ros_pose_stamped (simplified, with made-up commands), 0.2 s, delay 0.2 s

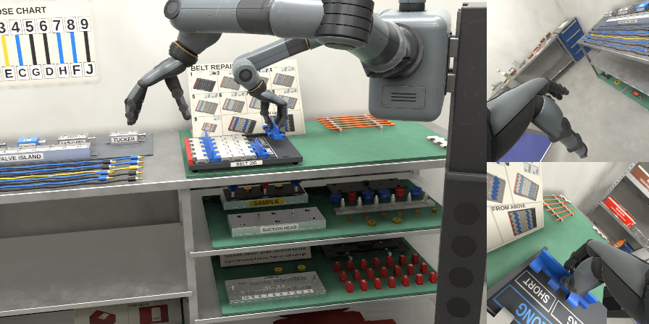R 515 -320 100, 0 -1 -100, -78 -63 0, 1, tips 17 38 123, 24 56 124, 6 54 124, -13 51 121. L 542 404 303, 0 0 -100, -92 -39 0, 96, tips 17 13 122, 29 -106 123, 6 -107 125, -18 -107 121. Base. Camera -86 1515 598, 35 -89 -31, -93 -35 -3
right_pose: {position: {x: 0.5146, y: -0.3204, z: 0.1001}, orientation: {x: 0.902, y: -0.432, z: 0.003, w: 0.003}}
right_gripper: {position: 0.0009}
right_thumb: {thumb_x: 0.0168, thumb_y: 0.0376, thumb_z: 0.1225}
right_index: {index_x: 0.0243, index_y: 0.0563, index_z: 0.1239}
right_middle: {middle_x: 0.0056, middle_y: 0.0537, middle_z: 0.1240}
right_ring: {ring_x: -0.0129, ring_y: 0.0507, ring_z: 0.1208}
left_pose: {position: {x: 0.5420, y: 0.4038, z: 0.3028}, orientation: {x: -0.833, y: 0.553, z: -0.001, w: 0.001}}
left_gripper: {position: 0.0960}
left_thumb: {thumb_x: 0.0169, thumb_y: 0.0126, thumb_z: 0.1220}
left_index: {index_x: 0.0291, index_y: -0.1060, index_z: 0.1235}
left_middle: {middle_x: 0.0056, middle_y: -0.1069, middle_z: 0.1246}
left_ring: {ring_x: -0.0180, ring_y: -0.1070, ring_z: 0.1210}
base: {forward: 0.0000, left: 0.0000, turn_left: 0.000}

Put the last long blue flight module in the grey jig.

right_pose: {position: {x: 0.5438, y: -0.2999, z: 0.0893}, orientation: {x: 0.902, y: -0.432, z: 0.006, w: 0.002}}
right_gripper: {position: 0.0000}
right_thumb: {thumb_x: 0.0188, thumb_y: 0.0534, thumb_z: 0.1170}
right_index: {index_x: 0.0234, index_y: 0.0468, index_z: 0.1200}
right_middle: {middle_x: 0.0056, middle_y: 0.0485, middle_z: 0.1216}
right_ring: {ring_x: -0.0130, ring_y: 0.0490, ring_z: 0.1199}
left_pose: {position: {x: 0.5417, y: 0.4036, z: 0.3028}, orientation: {x: -0.833, y: 0.553, z: -0.001, w: 0.000}}
base: {forward: 0.0000, left: 0.0000, turn_left: -0.001}
